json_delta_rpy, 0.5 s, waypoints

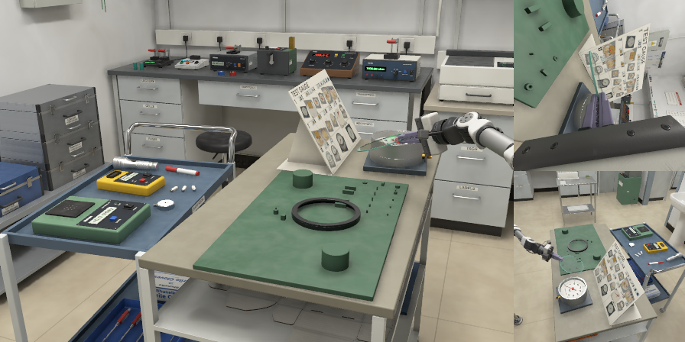R 713 -53 153, 81 -47 -34, 34 -9 94, 2. Base. Camera 549 1543 632, 34 -87 -35, -93 -36 -2

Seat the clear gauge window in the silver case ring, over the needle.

{"arm": {"position": {"x": -23.8, "y": -110.6, "z": 1.2}, "rotation": {"roll": -4.5, "pitch": -16.2, "yaw": -13.9}, "grip": 0.00}, "base": {"forward": 0.1, "left": 0.1, "turn_left": 0.0}}
